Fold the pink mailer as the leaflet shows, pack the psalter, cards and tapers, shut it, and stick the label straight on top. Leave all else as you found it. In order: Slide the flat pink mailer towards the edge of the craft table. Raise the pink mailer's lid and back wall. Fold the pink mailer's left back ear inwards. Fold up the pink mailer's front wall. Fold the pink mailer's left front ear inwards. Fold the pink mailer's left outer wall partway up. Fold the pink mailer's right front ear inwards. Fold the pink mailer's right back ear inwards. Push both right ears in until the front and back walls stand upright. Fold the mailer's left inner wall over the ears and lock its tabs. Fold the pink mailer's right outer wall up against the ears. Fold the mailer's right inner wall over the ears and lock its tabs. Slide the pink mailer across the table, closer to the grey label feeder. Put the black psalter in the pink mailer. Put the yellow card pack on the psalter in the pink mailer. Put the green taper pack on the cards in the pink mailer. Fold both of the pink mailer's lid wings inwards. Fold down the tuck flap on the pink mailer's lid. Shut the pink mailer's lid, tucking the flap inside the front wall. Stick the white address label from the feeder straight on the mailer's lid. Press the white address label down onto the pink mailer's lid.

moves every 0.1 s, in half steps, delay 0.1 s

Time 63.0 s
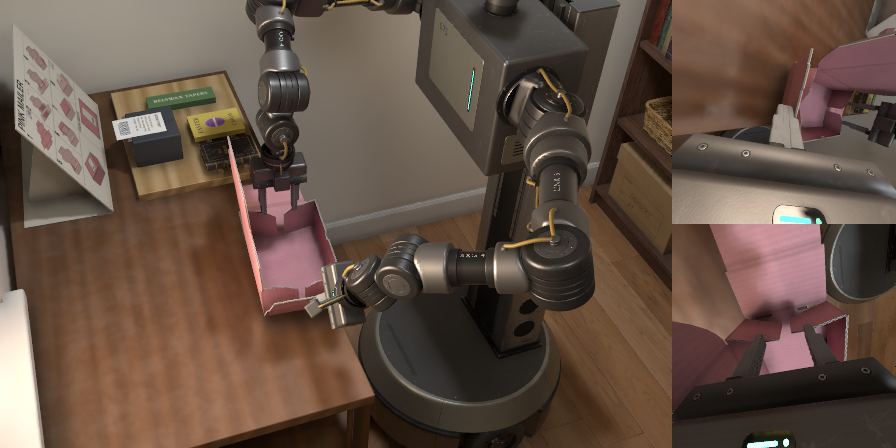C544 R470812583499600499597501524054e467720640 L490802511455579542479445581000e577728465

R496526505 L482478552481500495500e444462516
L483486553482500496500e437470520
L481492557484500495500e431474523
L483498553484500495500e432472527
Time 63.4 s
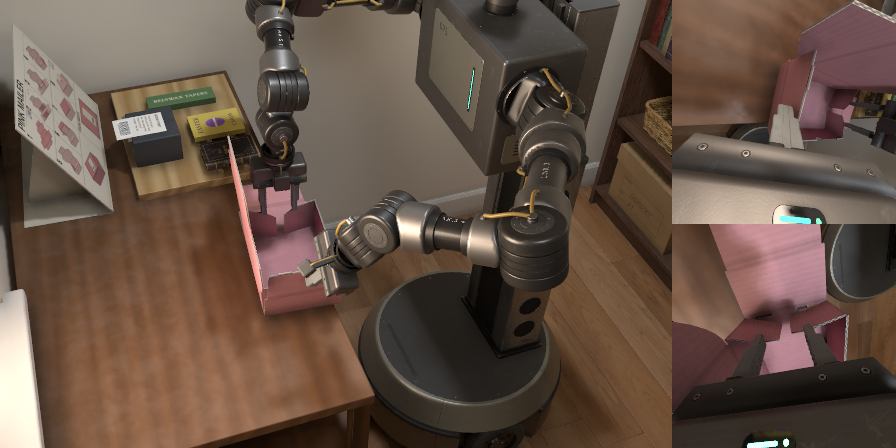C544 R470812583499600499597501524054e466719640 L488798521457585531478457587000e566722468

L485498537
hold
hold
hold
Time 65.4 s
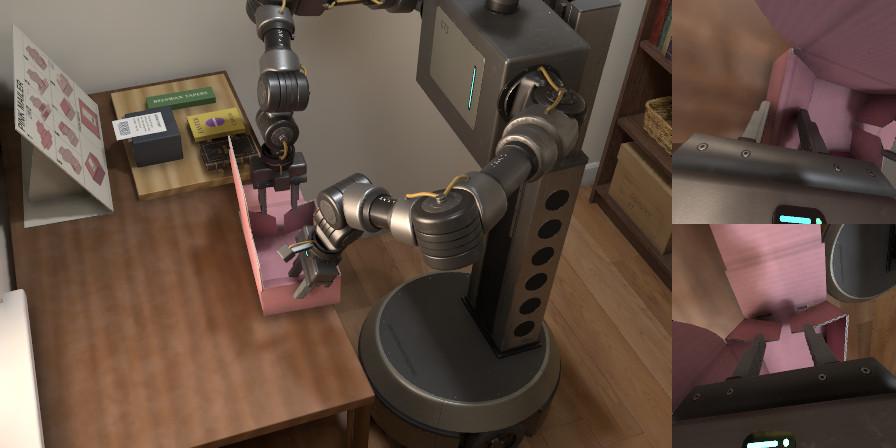C544 R470812583499600498597502524054e467720640 L480820533464593505476485596038e533726487

L494534492477500493500e451506545
hold
hold
hold
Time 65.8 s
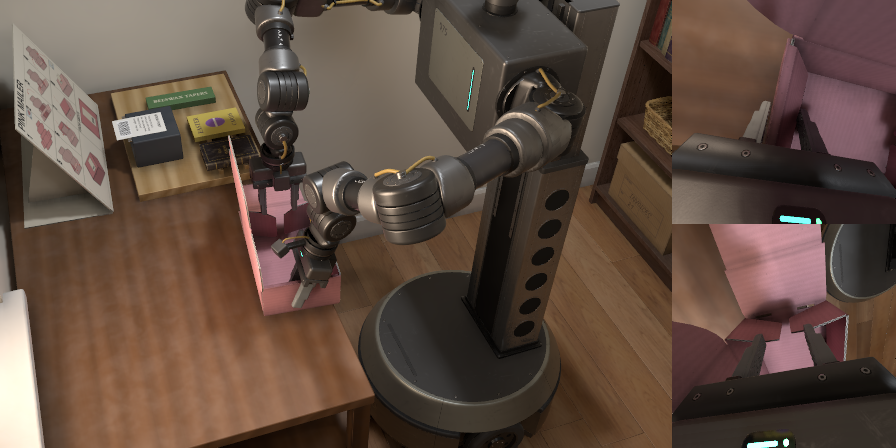C544 R470812583499600498597501525054e466720640 L480825533467594492476499597038e527727492

hold
L498502497500500500490
L496502495497500500478
L497504487490500497500
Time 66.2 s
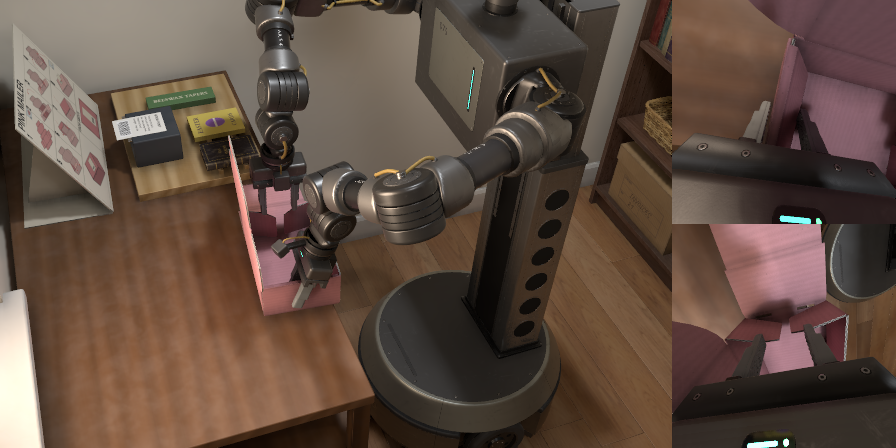C544 R470812583499600498597501525054e466720640 L480825532467594492475500597030e527727492

L499502483486500495500
L501504482486500495500
L499506483489500496490
L499508488493500498490
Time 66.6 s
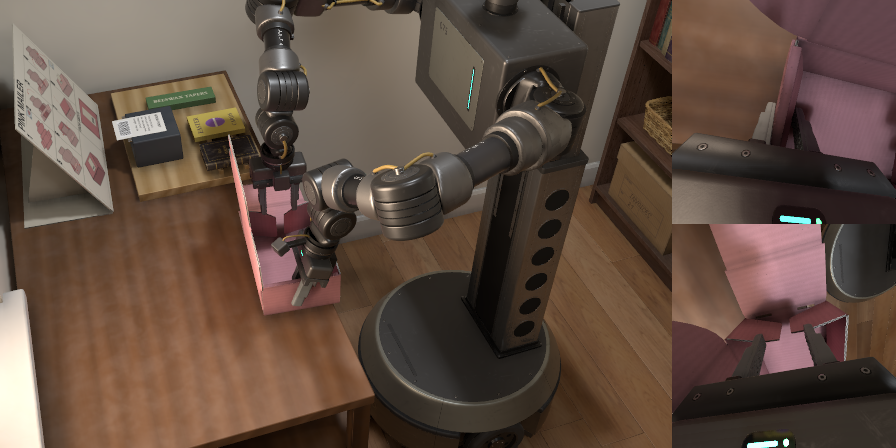C544 R470812583499600498597501525054e466720640 L480824531467594488476504597023e526726493

L498508491493498498490
L498518491493498498490
L498528491493500498490
L498540491493500498490
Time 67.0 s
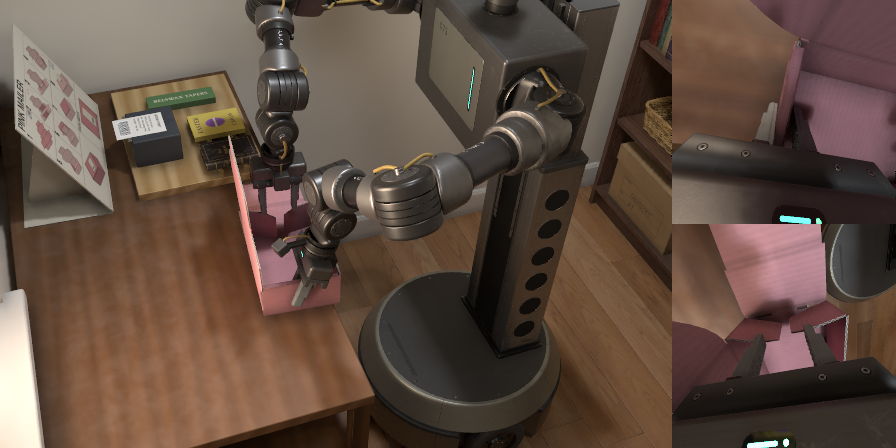C544 R470812583499600498597502525054e466720640 L480825531467594488476504597019e526726493

L500550490495498496491
L499550488494498495491
L498544491494498495491
L497528492493500498492
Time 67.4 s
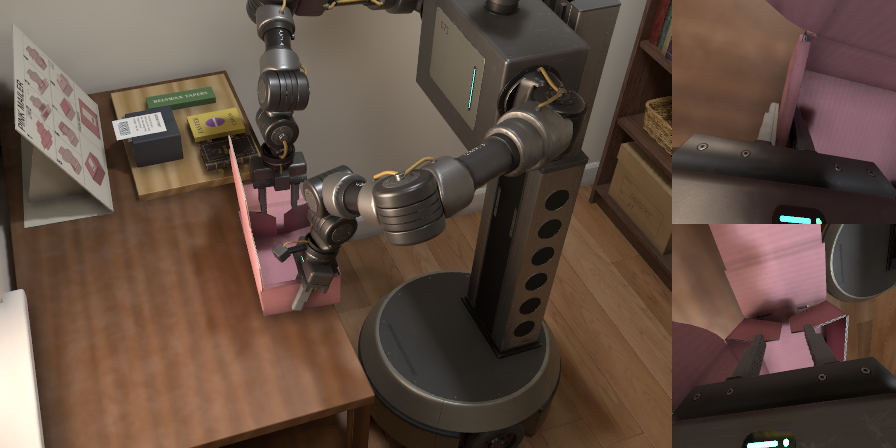C544 R470812583499600498597501524054e466720640 L480828530468594488476504597016e526729493

L497528492493500498492
hold
hold
hold
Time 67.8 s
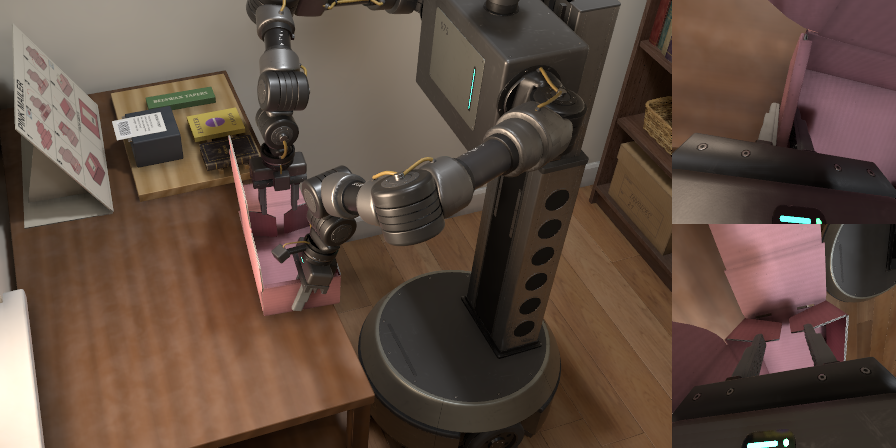C544 R470812583499600498597501524054e466720640 L480828530468594488476504597015e526729493

hold
L496528495494500499500
hold
hold
L496528495494500499506
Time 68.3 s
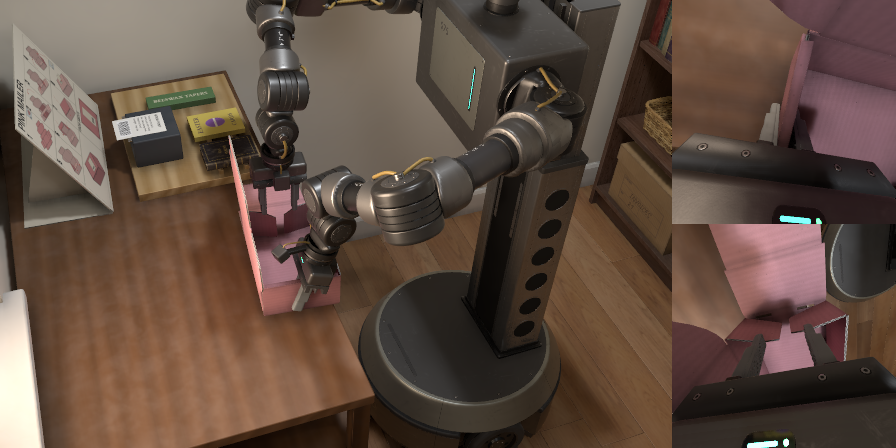C544 R470812583499600498597501524054e466720640 L480828530468594488475504597014e526729493

L496530495
L496532495
L496534495
hold
hold
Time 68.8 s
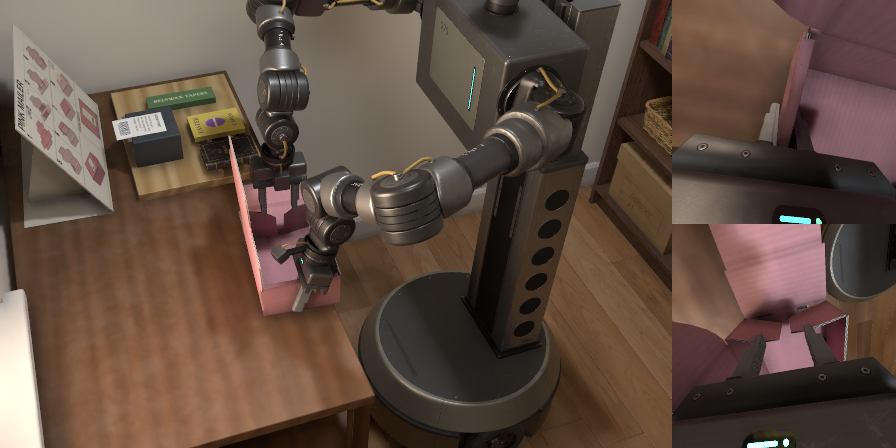C544 R470812583499600498597501524054e466720640 L481828530470595488476505597014e526729493

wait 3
L494524495494500502490
L494516495
L494508495
L494502495
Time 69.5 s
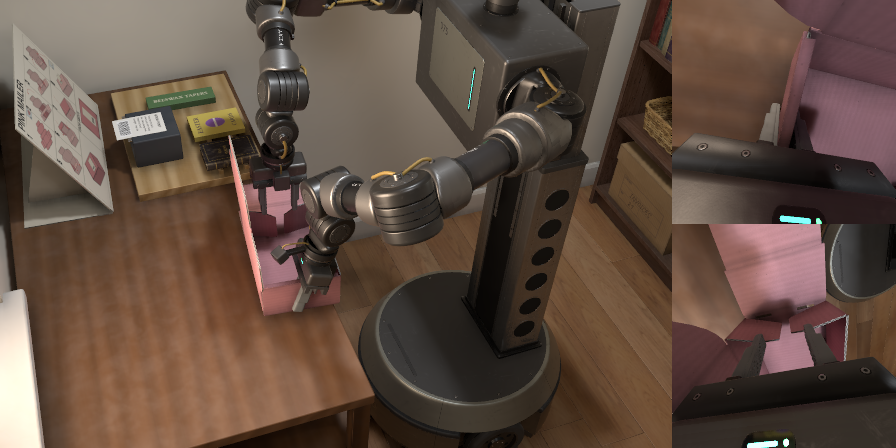C544 R470812583499600498597501524054e466720640 L481828530470595489476504597012e526729493

L493500498491500502494
L493502498491500502495
L493504498492500503495
R497526502 L493506498492500503495
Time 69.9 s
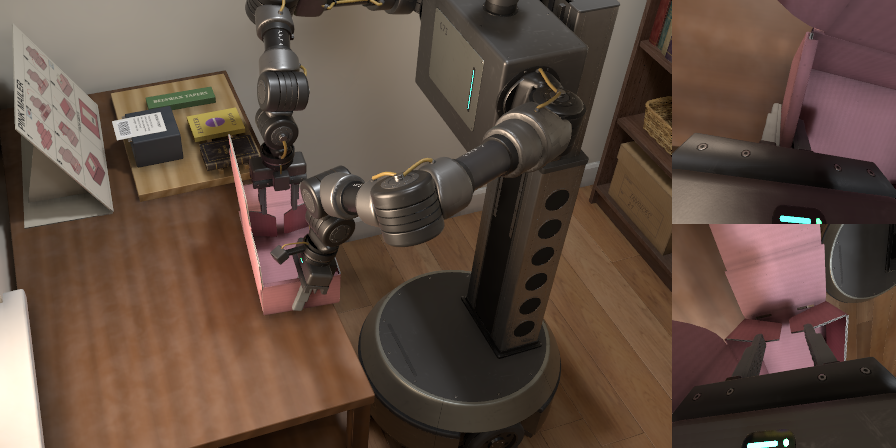C544 R470812583499600499597501524054e466720640 L481828530470595489476504597010e526729493

hold
hold
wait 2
L495510496
L495516496
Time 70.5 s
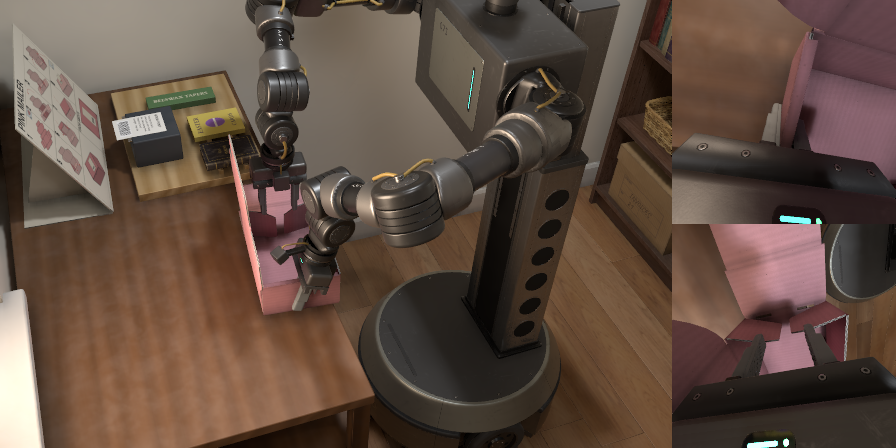C544 R470812583499600499597501524054e466720640 L481828530470595489476503597010e527729492

L495522496
L495526496
hold
hold
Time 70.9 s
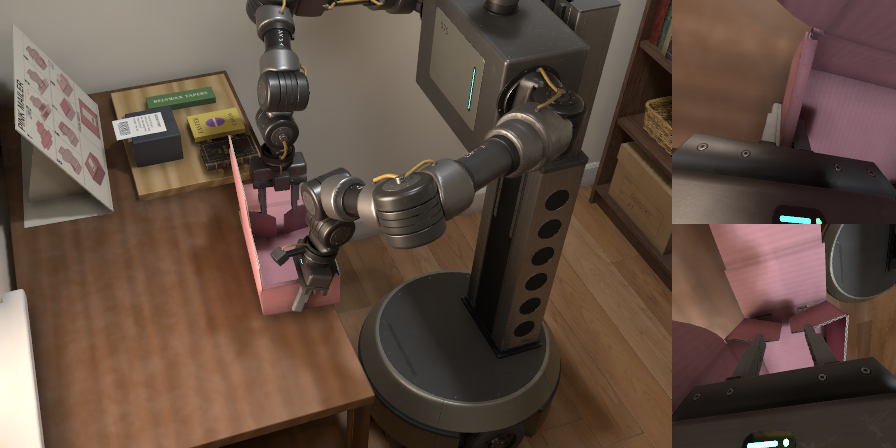C544 R470812583499600498597501524054e466720640 L481828530470595489476503597010e527729492

hold
hold
hold
L495528496491500502508
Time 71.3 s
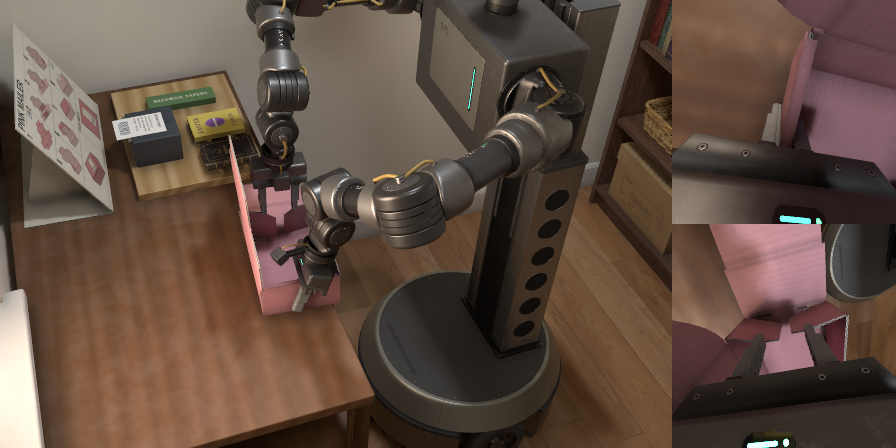C544 R470812583499600498597501524054e466720640 L481828530470595489476503597010e527729492

L495530496
L493532498
L493530498494498505500
hold
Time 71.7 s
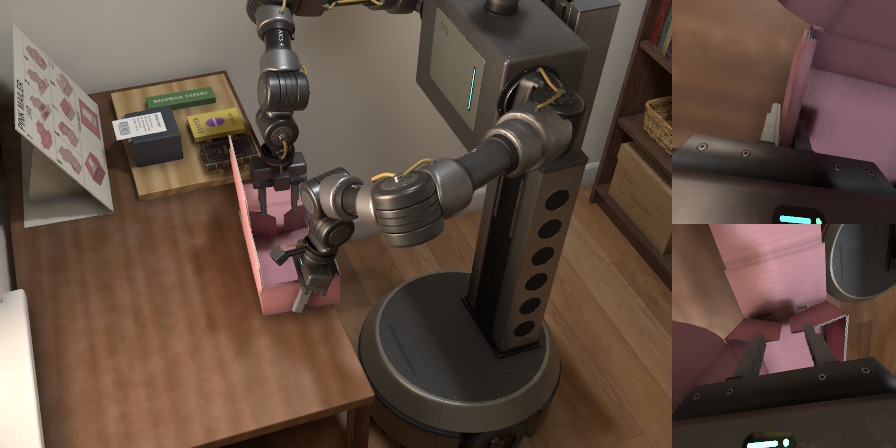C544 R470812583499600498597501524054e466720640 L481829529471595488477505597012e526729493

hold
hold
R496492505503498498500 L497510500500498503514
R497462510503492500488 L500488503504498502500
R505456519500476507500 L505454504506498501500e516460488
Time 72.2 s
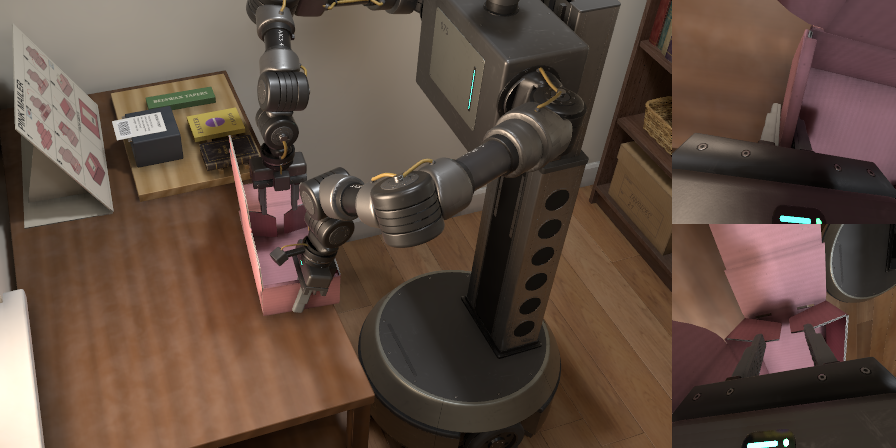C544 R470811584500600499597500525057e467718641 L481829530472595490477503597018e527729492

R516468533501456514470 L512420506506498501500e520440487
R524486544500440520500 L522392509504498499500e522418493
R519496548501434522469 L521388517503500498486
R518504549501432522500 L501416544509500495500
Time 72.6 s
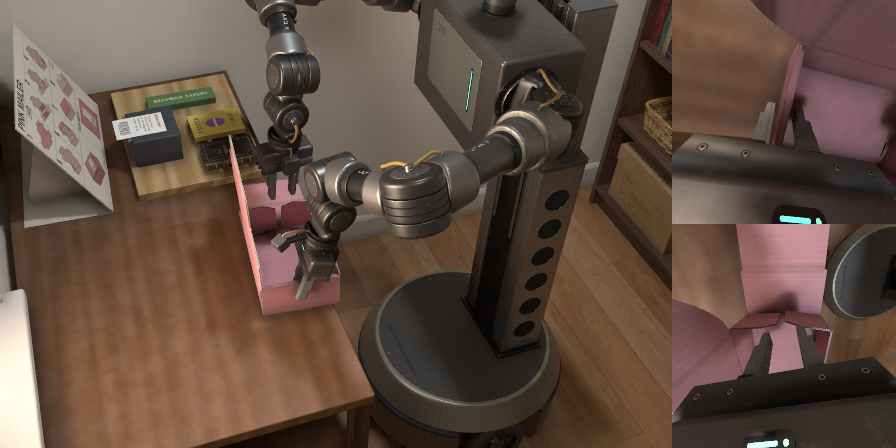C544 R473805590490599498584510553020e466710646 L483813531472596493476500597026e531715490

R518508547500432520486 L479454577518500497476
R524514547501432517500e494490525 L468500596520500497500
R527524548504430515500e493500520 L470530589519500498500
R531538547509430508500e489518516 L481574560513500500500
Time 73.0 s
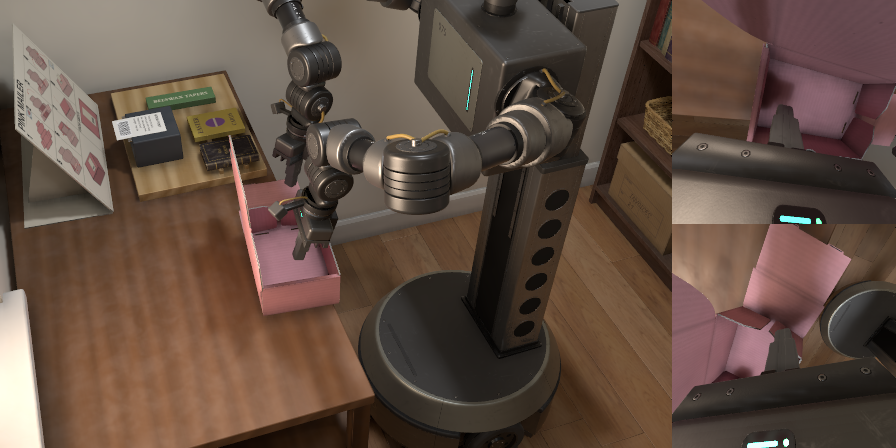C544 R477807600479597491549518585000e465708651 L480805545474596503476490596000e526714496

R537552545512430503500e485534514 L490606530
R540560542514430499500 L499614511
R540566542516432498500 L498598504
R535574539514442505500 L500572503
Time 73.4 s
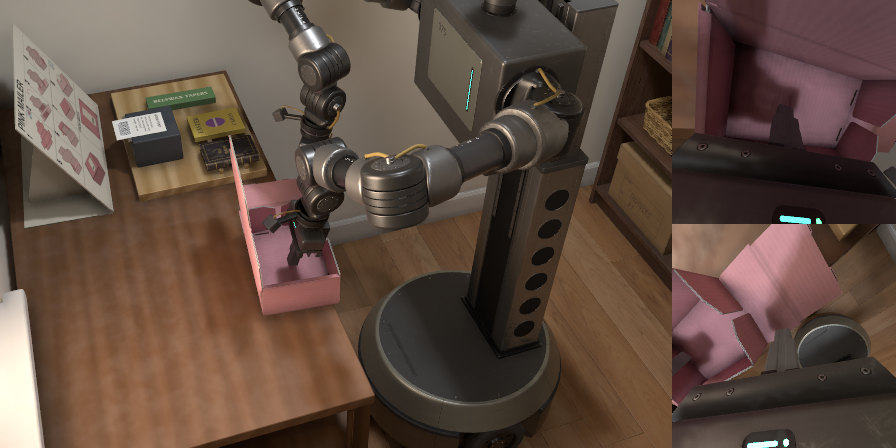C544 R484817608482598489503512599000e462716653 L478824551474596507475486596000e521730499

R526582530508454517500 L501548502e494530505
R511600517501476534500 L502524499e497512502
R498606504494492545500
R495576496493500533500
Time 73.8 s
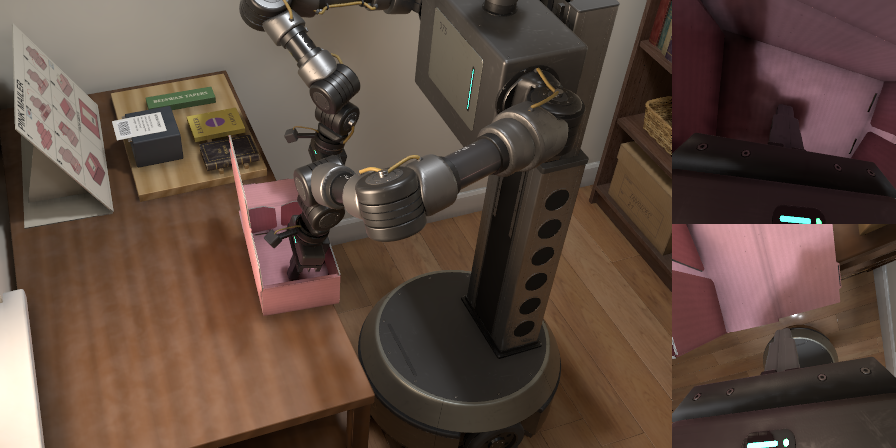C544 R488834614470595488476505597000e466734639 L478830552473596507476486596000e521732499

R495530494494500515500
hold
hold
hold
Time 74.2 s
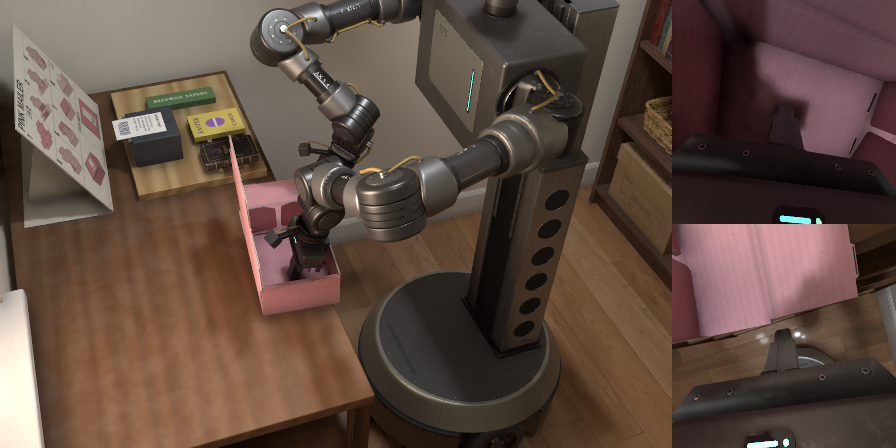C544 R488840613460591485476506597000e468739634 L478830552473596507476486596000e521732499

hold
R499502498
R499500498
hold
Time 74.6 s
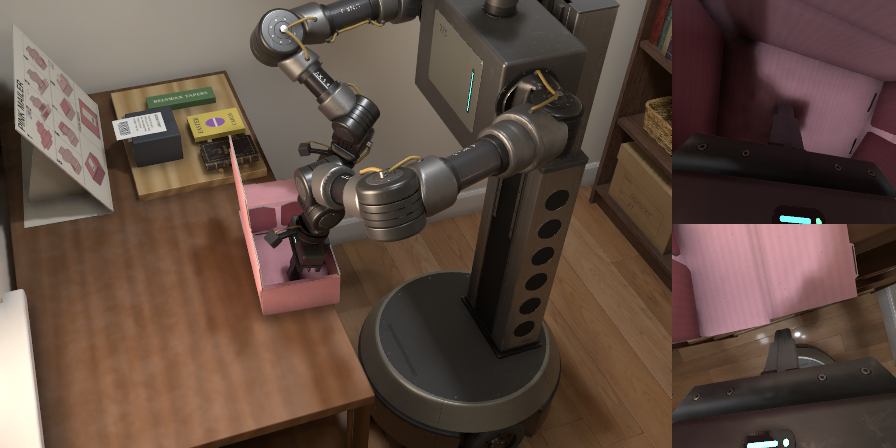C544 R488840613460591485476505597000e469739634 L478830552473596507476486596000e521732499

R499500498
hold
hold
hold
